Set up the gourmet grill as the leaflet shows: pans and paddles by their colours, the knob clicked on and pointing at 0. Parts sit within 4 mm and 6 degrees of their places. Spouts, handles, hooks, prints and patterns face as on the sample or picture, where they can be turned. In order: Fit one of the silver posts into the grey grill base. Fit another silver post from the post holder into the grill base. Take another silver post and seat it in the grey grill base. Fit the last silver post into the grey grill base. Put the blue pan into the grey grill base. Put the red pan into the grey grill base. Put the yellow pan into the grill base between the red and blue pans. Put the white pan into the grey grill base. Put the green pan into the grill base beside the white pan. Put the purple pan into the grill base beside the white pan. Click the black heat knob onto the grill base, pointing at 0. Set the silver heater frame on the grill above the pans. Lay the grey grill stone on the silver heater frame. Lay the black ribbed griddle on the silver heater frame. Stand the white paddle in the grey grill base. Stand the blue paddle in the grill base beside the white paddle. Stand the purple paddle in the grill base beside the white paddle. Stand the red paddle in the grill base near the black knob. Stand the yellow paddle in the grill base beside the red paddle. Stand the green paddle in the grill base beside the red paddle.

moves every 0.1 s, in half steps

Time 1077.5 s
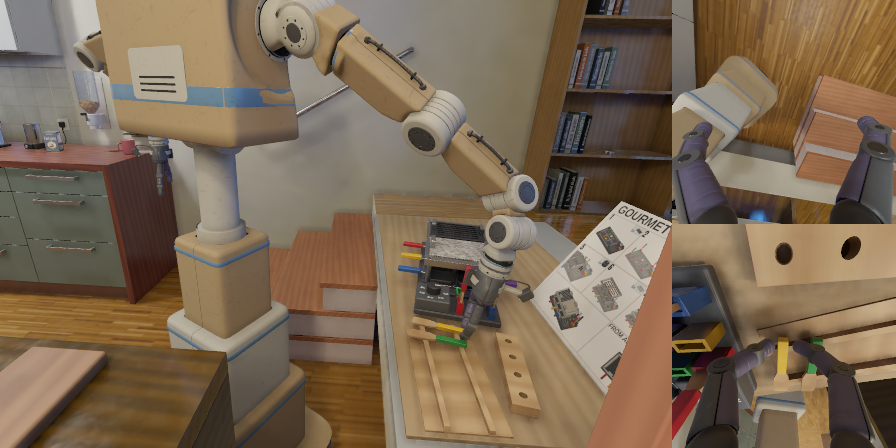C521 R575621410481598507464500407018t500482646i500517646e546516420 L355585549500600501475499597126t500590636i500410637e312480556

Rt500504500
Rt500504500i500496500
Rt500504500i500496500
R498498499t500501500i500499500
Rt500508496i500487494
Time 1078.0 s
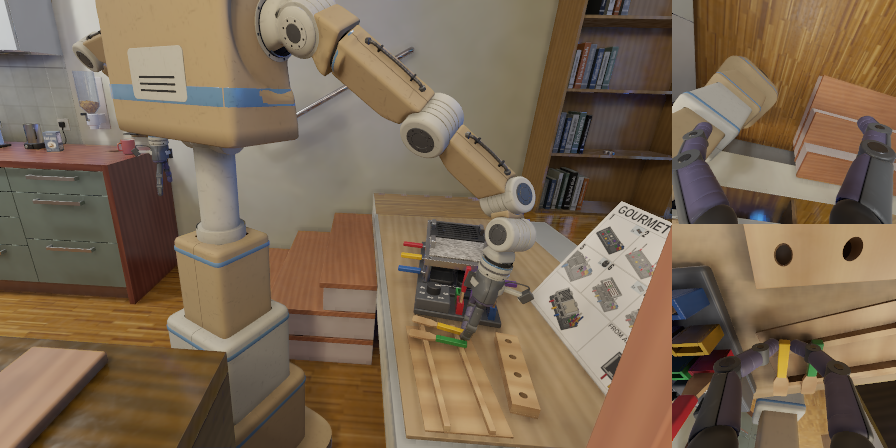C521 R575621410482598507464500407011t500486646i500514647e546516420 L355585549500600501475499597126t500590636i500410637e312480556

Rt500517491i500475486
Rt500521489i500470483
R498498499t500521489i500469482e504490488
Rt500521489i500468482e506480475
Re508476473
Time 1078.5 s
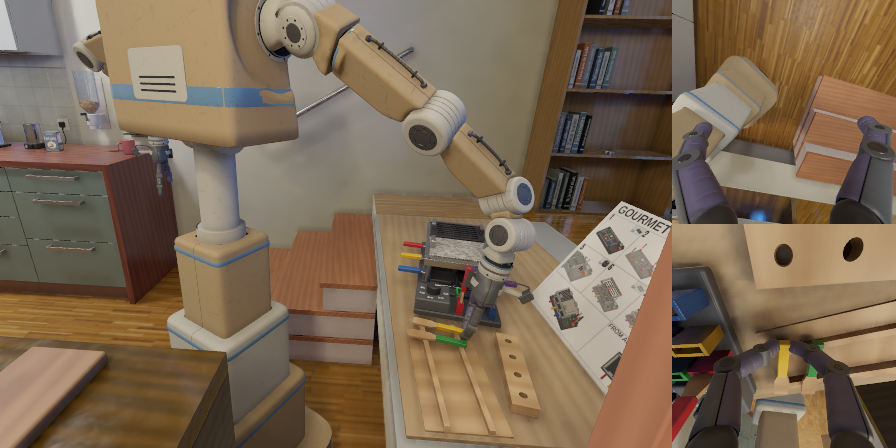C521 R575622410482598507464500407007t500488645i500512645e546514418 L355585549500600501475499597126t500590636i500410637e312479556

hold
Re508480486
hold
Re509480492
R498488499500500497500
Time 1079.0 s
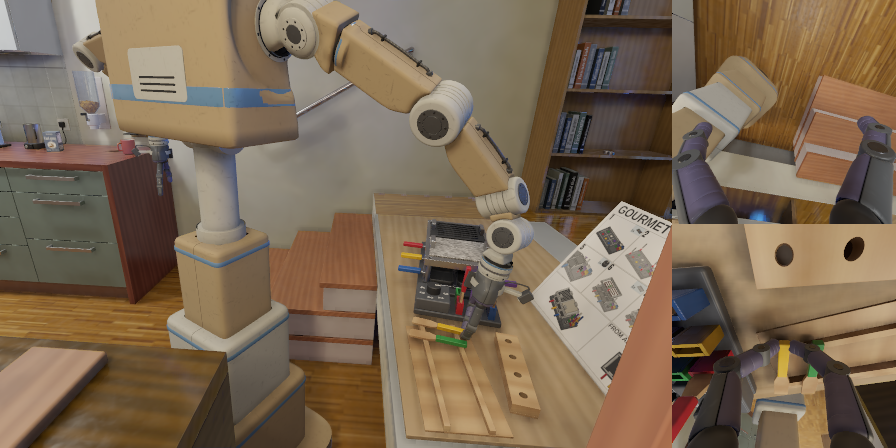C521 R575622410482598507464500407007t500488645i500512645e548510414 L355585549500600501475499597126t500590636i500410637e312480556

R498472499
R498454499497500490500
R496438499491498478500
R494428501488498469500
R492426504488496466500
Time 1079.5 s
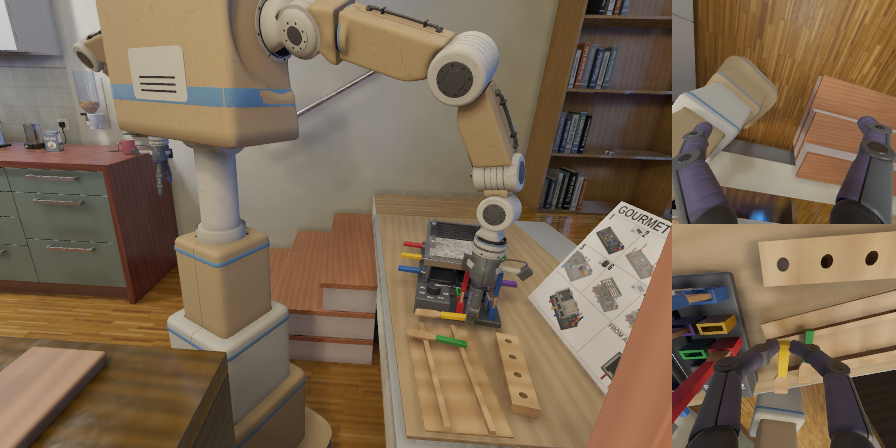C521 R575610409496600501465499406007t500488645i500512645e551490402 L355585549500600501475499597126t500590636i500410637e312480556

R490428503486496465500
R492428504488496463500
R493430502489498464500
R494432501489498464500
R497432500486496465500
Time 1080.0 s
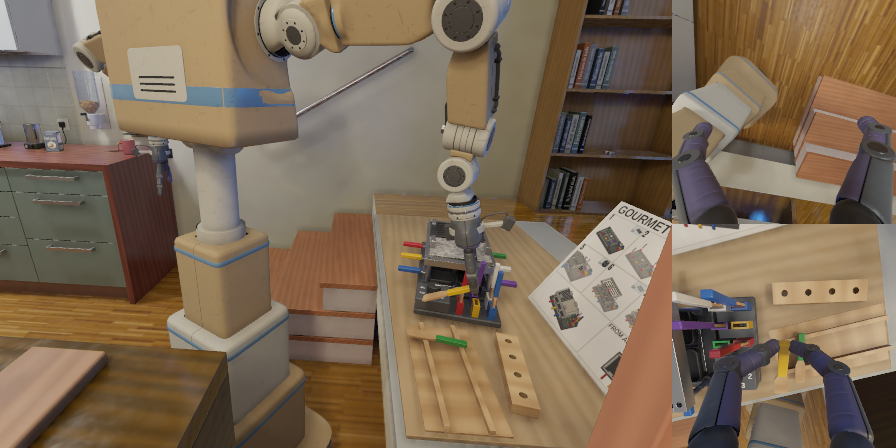C521 R575591410528595490467500406007t500488645i500512645e548472394 L355586549500600501475499597126t500590636i500410637e312480556

R500432503486496465500
R509434504488498463500
R518438506488498463500
R528448509488496463500
R543462512488496463500
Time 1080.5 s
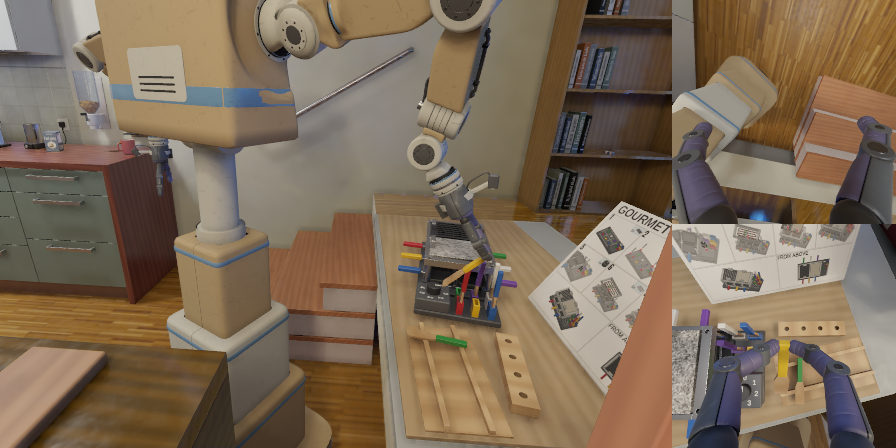C521 R579574411558579482469500405007t500488645i500512645e547468393 L355586549500600501475499597126t500590636i500410637e312480556

R552478517488498463500
R559492524489498464500
R545500526490496470500
R520500520493498480500
R499498514497500488500
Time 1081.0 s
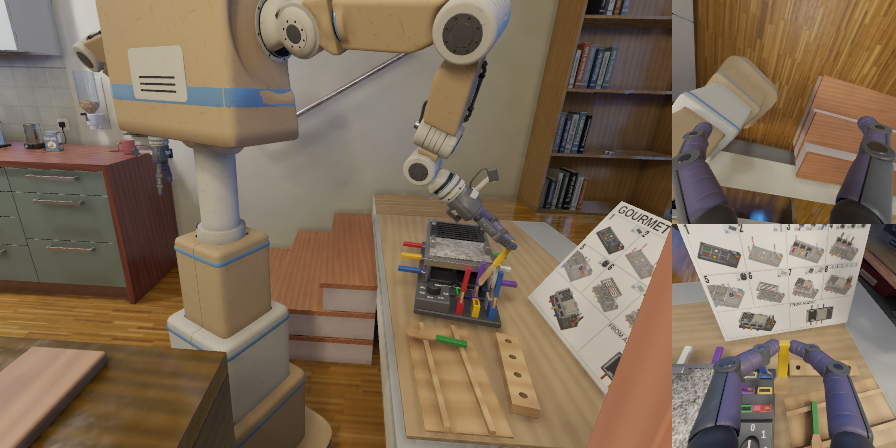C521 R592572416577559477471500404007t500488645i500512645e550478397 L355585549500600501475499597126t500590636i500410637e312480556

R487506510499502492500
R484510511498502493500e511530518
R498498516497498490500e514524531
R510486520497494488500e514514531
R506492515498496489500e510510520
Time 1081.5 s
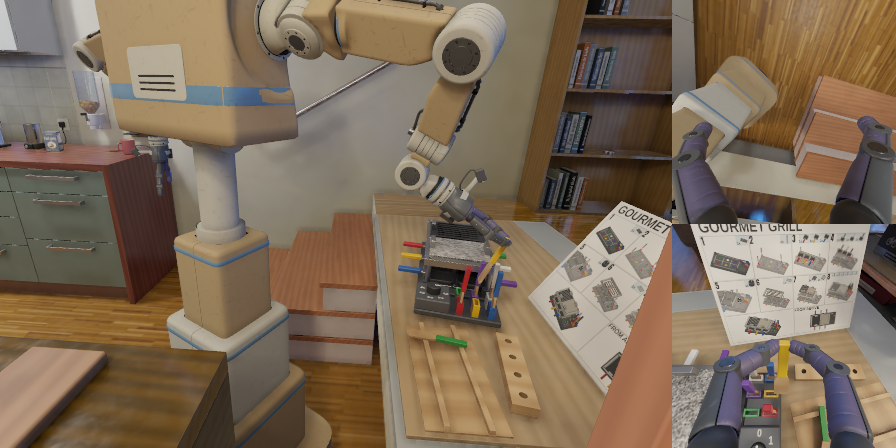C521 R591572421582552476472500404007t500488645i500512645e552484402 L355586549500600501475499597126t500590636i500410637e312479556

R494500511497500488500
R477512520493500480500
R466526529490498470500
R468542529491498466500
R477550520492498467500
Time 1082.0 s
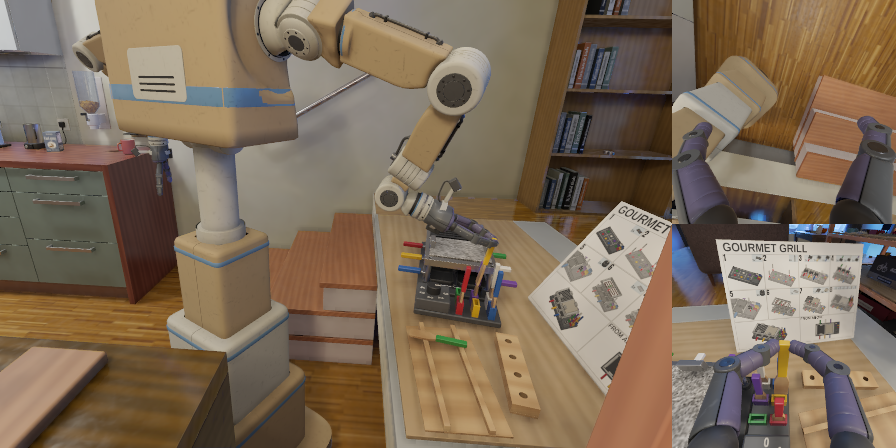C521 R586577427591532475473500404007t500488645i500512645e553500414 L355586549500600501475499597126t500590636i500410637e312480556

R486542509494498475500
R492528501496498485500
R497514498498500493500
R500506497
hold
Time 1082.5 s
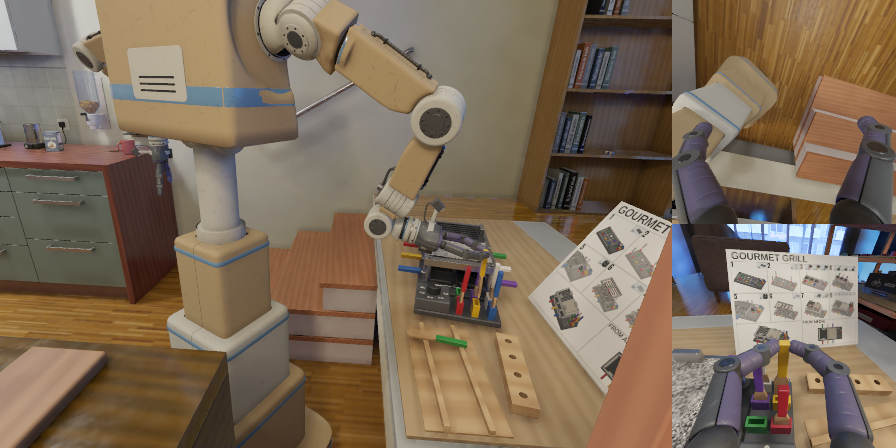C521 R585583428595518475474500403007t500488645i500512645e549512422 L354586549500600501475499597126t500590636i500410637e312479555

hold
hold
R498502496499498502500
R498508496499496504500
R497510498
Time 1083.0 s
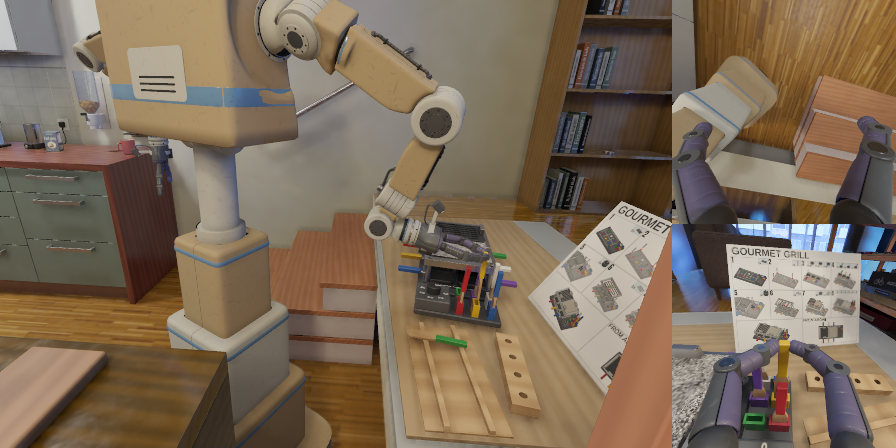C521 R584585428595520476476499403007t500488645i500512645e549512422 L355586549500600501475499597126t500590636i500410637e312480556

R498510499
R498512499
R498512499500498500500
hold
R500502497
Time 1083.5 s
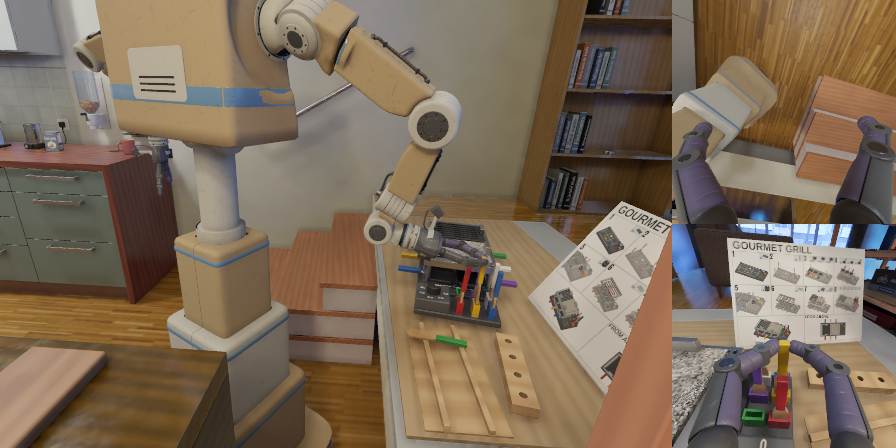C521 R584588428595520477477499403007t500488645i500512645e548514424 L355586549500600500475499597126t500590636i500410637e312480556

hold
R498498499
R498498499
R498508499
R498520499
R498526499
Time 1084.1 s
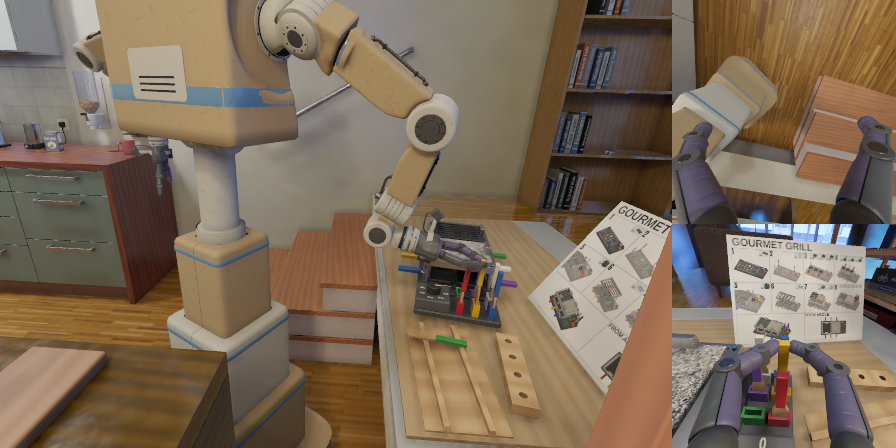C521 R584590428595520477477499403007t500488645i500512645e547516425 L355586549500600500475499597126t500590636i500410637e312479556

R500524497t500517492i500476488
R500518497t500506498i500491497
R498512499t500499500i500501500
Rt500497500i500503500
Rt500497500i500503500
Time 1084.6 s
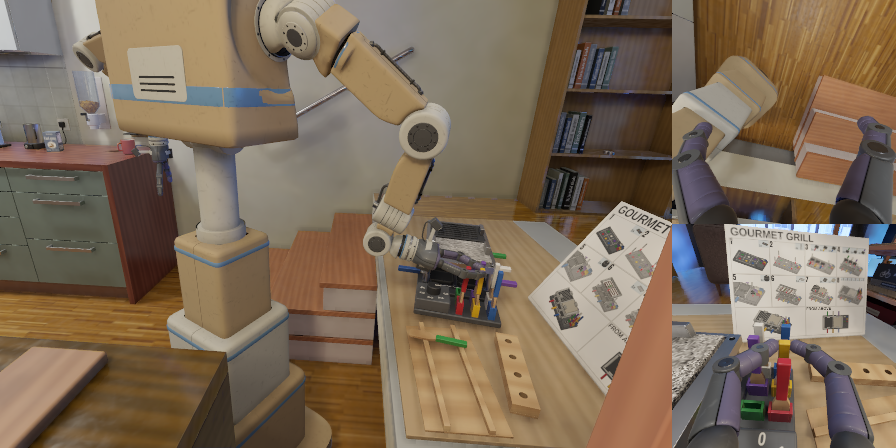C521 R584595428595520477477499403012t500486645i500514646e545519426 L355586549500600500475500597126t500590636i500410637e312479556

hold
Rt500498500
R500498497t500498500i500502500
Rt500498500
Rt500498500i500502500e495506496
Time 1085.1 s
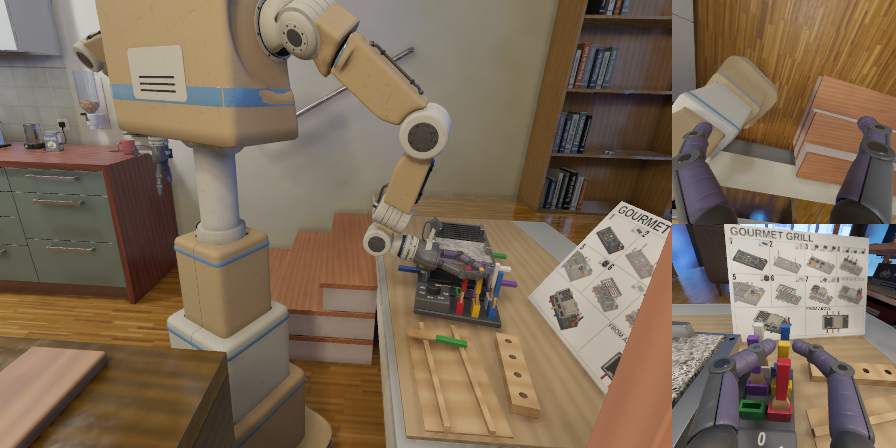C521 R584595428595520477477499403018t500482646i500517646e545519426 L355586549500600500475500597126t500590636i500410637e312479556

hold
Re488514499
hold
Re485518504
Re481522508
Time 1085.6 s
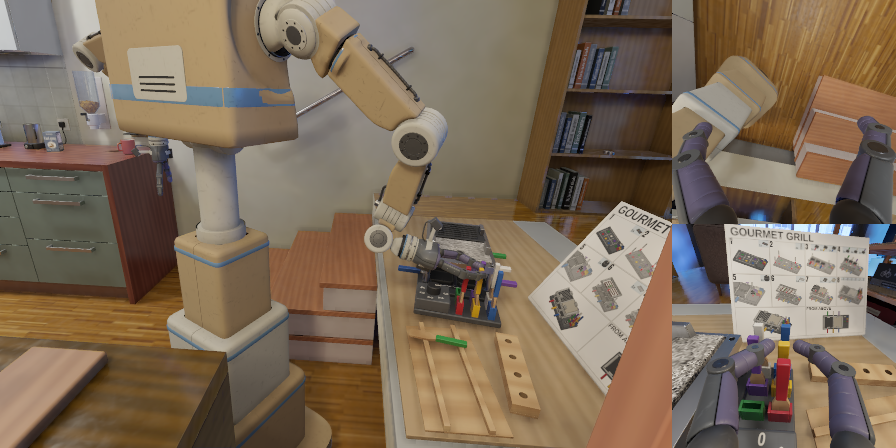C521 R584595428595520477477499403020t500481646i500518646e542522426 L355586549500600501475499597126t500590636i500410637e312480556

Re482522511
Re482522514
R492494501
R475486504499502502500
R465472504501502508500
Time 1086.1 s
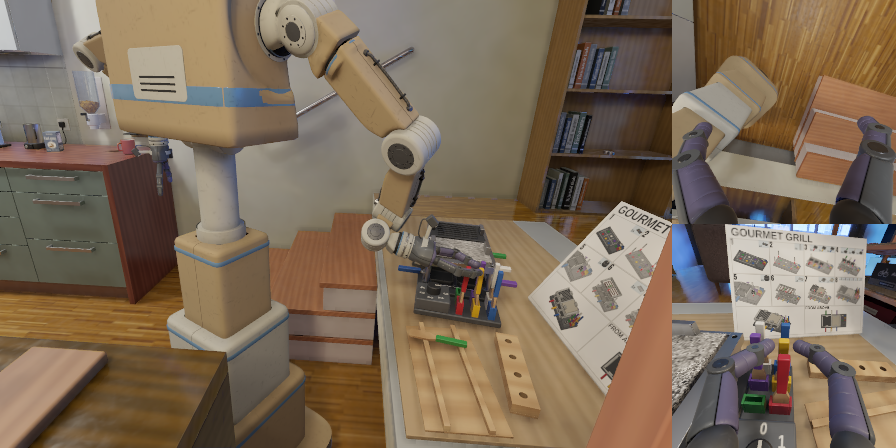C521 R581593429595522476476498403020t500481646i500518646e538526425 L355586549500600500475500597126t500590636i500410637e312479556

R466450502506504522500
R477428500510504533500
R491416498511504538500
R496422495509502534500
R497440488508500526500
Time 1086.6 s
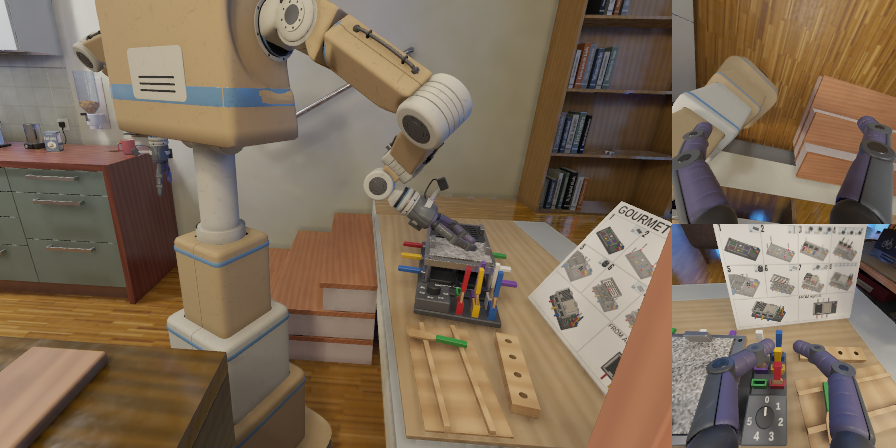C521 R576577428583550476473498404020t500481646i500518646e541509399 L355586549500600500475499597126t500590636i500410637e312480556

R496458482507500520500
R494466481507500520500e491436448
R492472477507500520500e472452444
R491476466509500522500e453464440
R491478456508502523500e430480430
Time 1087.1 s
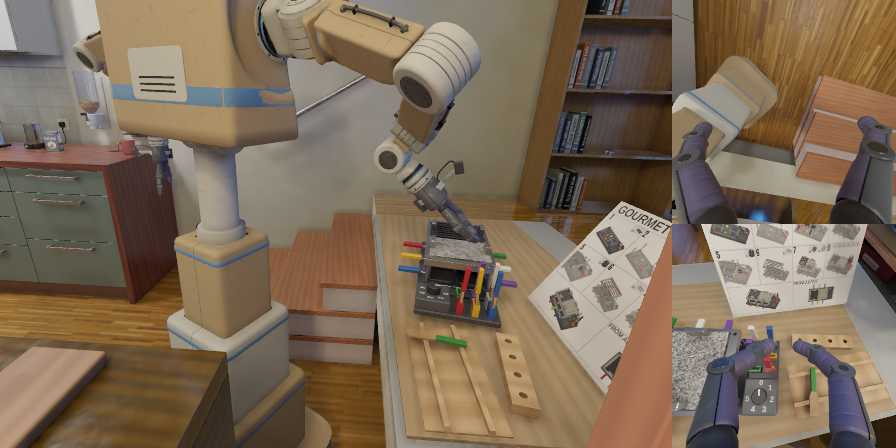C521 R574570422571567480473499404020t500481646i500518646e536494384 L355586549500600500475500597126t500590636i500410637e312480556

R492484444508504526500e401502428
R491490433510504530500e385520436
R488504426510504533500e395526456
R489524432511504536500e426530479
R492542444512504537500e456536499
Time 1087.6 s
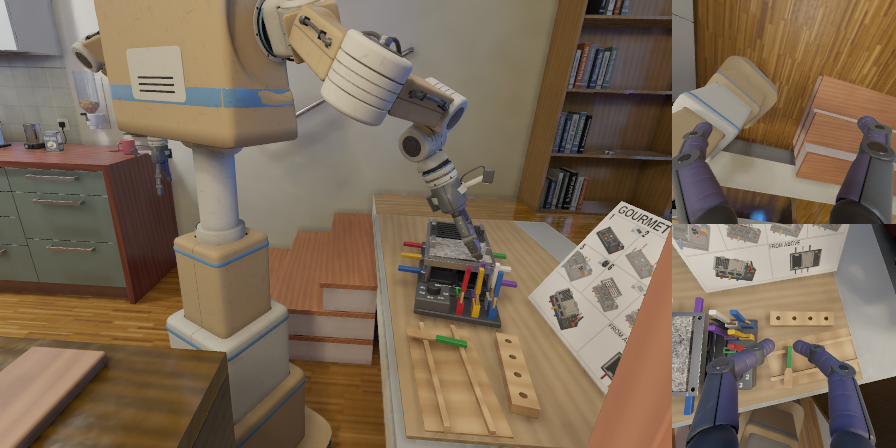C521 R571573405547587484470499405020t500481646i500518646e511498370 L354586549500600501475499597126t500590636i500410637e312480555

R494556461514504538500e485542514
R496566475514504538500e517530520
R499572484511504538500e544518525
R503572492512504537500
R504574495514504538500
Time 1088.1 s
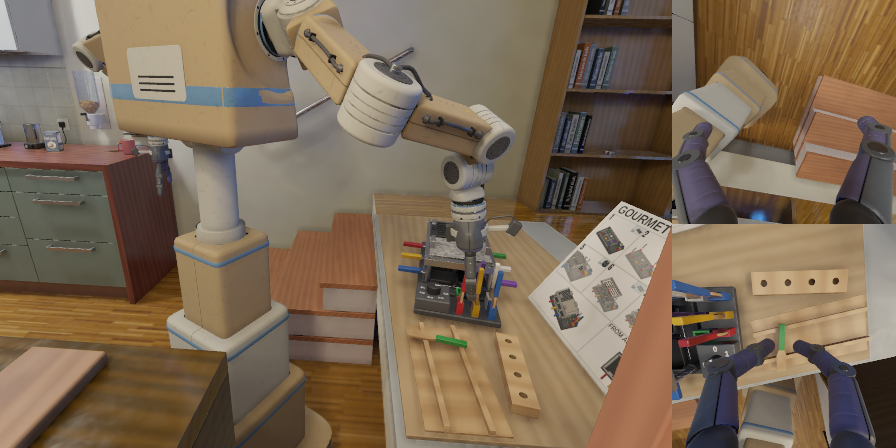C521 R570593400514599495467500406020t500481646i500518646e516506376 L355585549500600501475499597126t500590636i500410637e312479556

R502572497514504538500
R502574501514504538500e587504563
R501568498512504534500e591504576
R503552492508504526500e576512582
R503534492507504518500e559518584
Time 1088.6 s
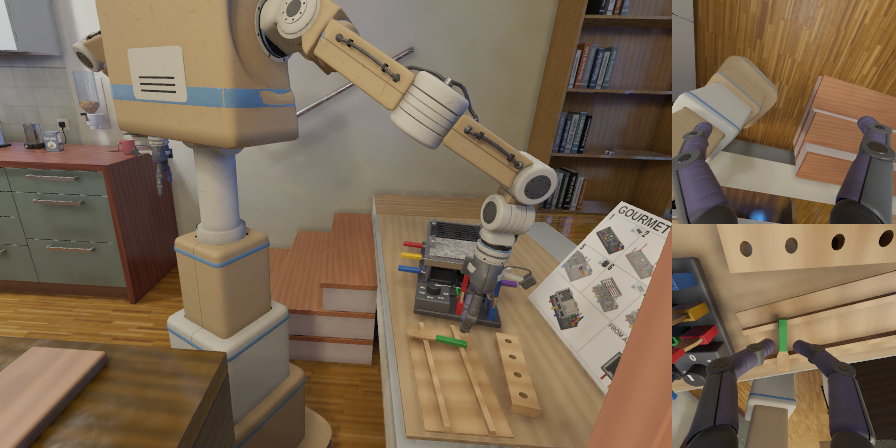C521 R570610400484599506465500406020t500481646i500518646e537508393 L355585549500600501475499597126t500590636i500410637e312480555

R504514495503502510500e534510558
Re512504524
hold
hold
R496512502498494499500
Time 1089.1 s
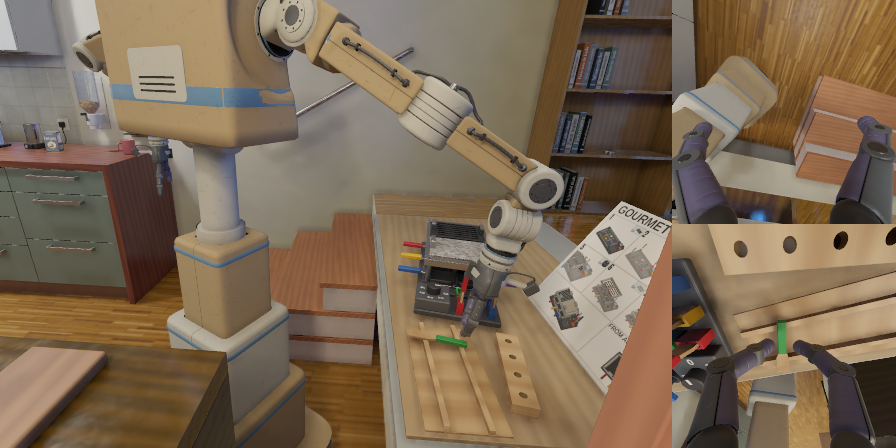C521 R570611400482598506464500407020t500481646i500518646e541510401 L355585549500600501475499597126t500590636i500410637e312480556

R496526505500488497500
R495534504e513520542
R494534501500498500500e517522563
R504526498e516520559
R507518498e506516535
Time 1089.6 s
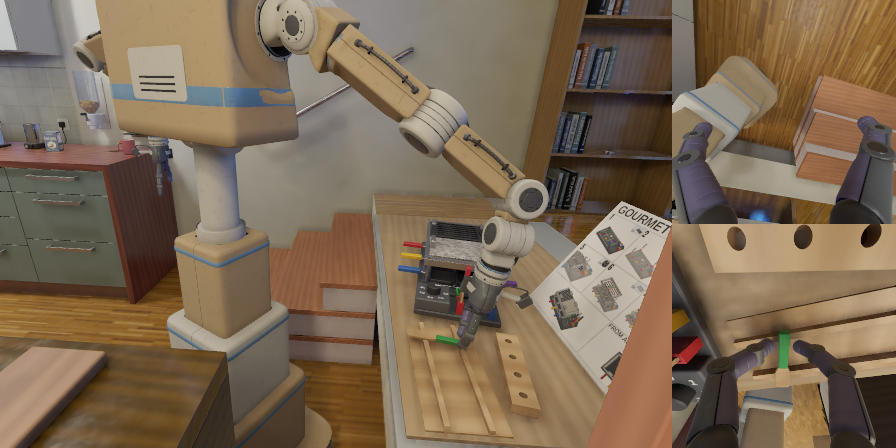C521 R570620401482598506469500405020t500481646i500518646e544515412 L355586549500600500475499597126t500590636i500410637e312479556

R501510496498498499500t500504501i500496501e500508513
R495506496
R495502496t500504500i500496500
Rt500506500i500495500
Ri500495500
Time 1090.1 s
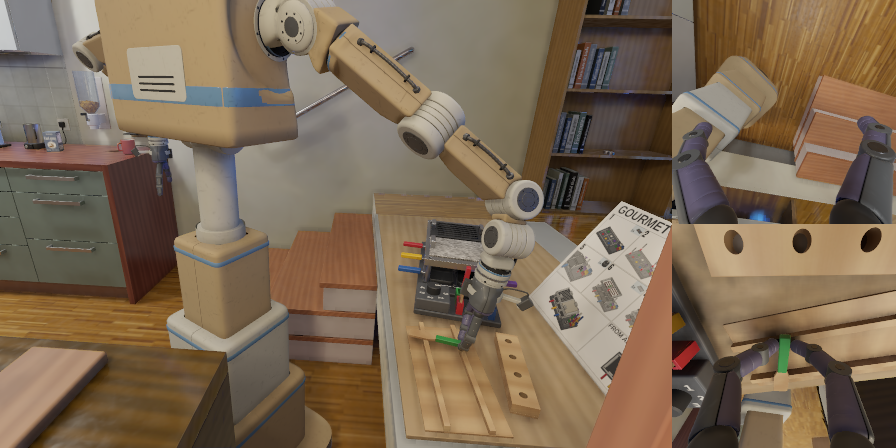C521 R570620400483598505469500405011t500487647i500515647e544516414 L354586549500600501475499597126t500590636i500410637e312479556

Rt500501500i500498500
Rt500508496i500487495
Rt500516492i500476488
R496500499t500519490i500472485
R496498499e500496490
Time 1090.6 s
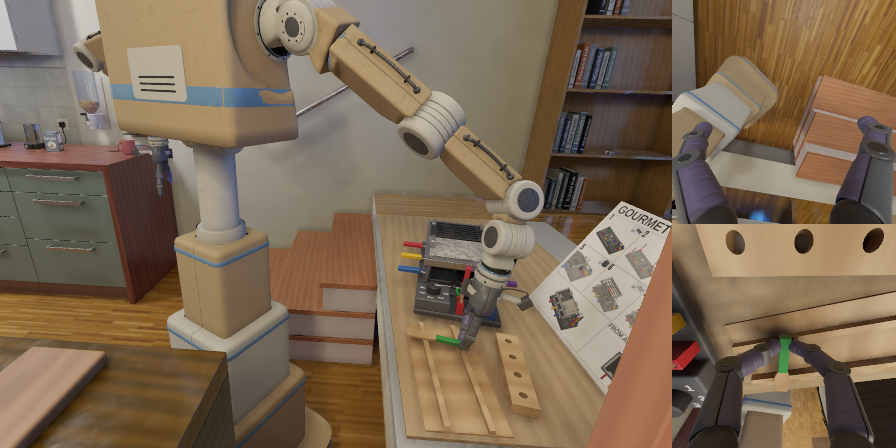C521 R570621401483598505469500405007t500489645i500513646e544516414 L355586549500600501475499597126t500590636i500410637e312480556

Rt500519490i500471485e500496490
Rt500520490i500470484
Ri500469483
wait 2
Ri500470484
hold
R496498499
hold
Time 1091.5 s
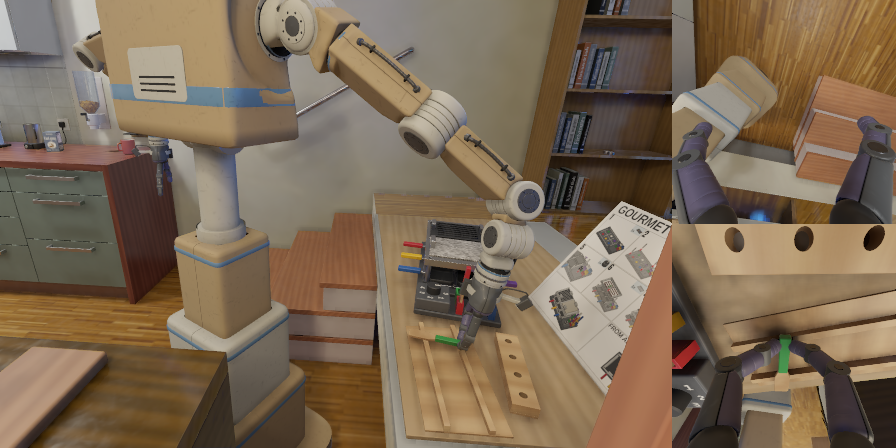C521 R570621401482598505469500405007t500489645i500513646e544515412 L355585549500600501475499597126t500590636i500410637e312480556

R497498498
hold
hold
R494484498e499484464
R495464496e495458431
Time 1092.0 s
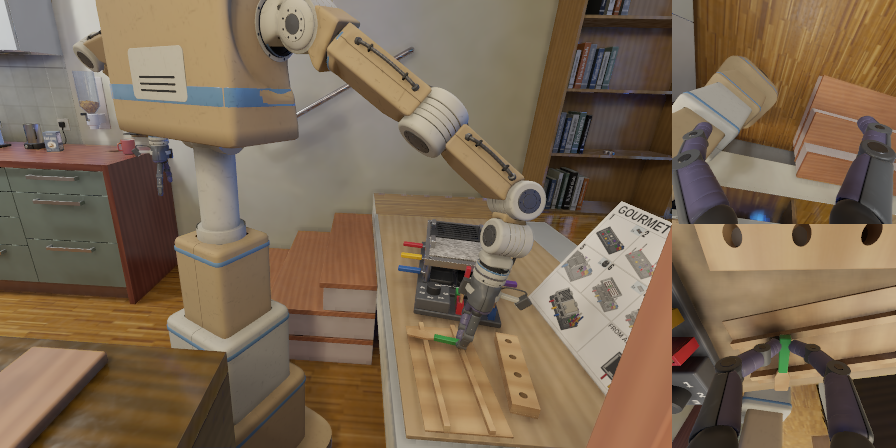C521 R569619400482598505469499405007t500489645i500513646e543514410 L355586549500600500475499597126t500590636i500410637e312480556

R501432496e496430409
R498410499e498412416
R499400502e496414432
R496404505e494424451
R496406505e492438461
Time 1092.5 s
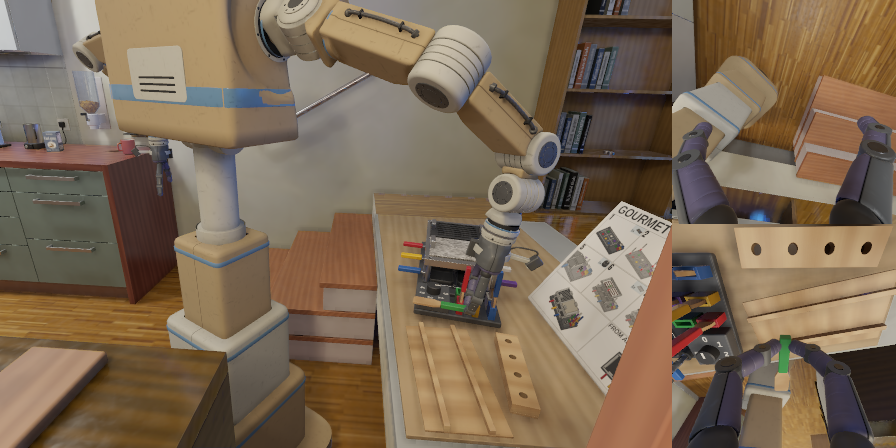C521 R570597400483598505470499405007t500489645i500513646e542494390 L355585549500600501475499597126t500590636i500410637e312480556

R496402502e480460463
R497428498e478484473
R495492496
R496554499
R498584499
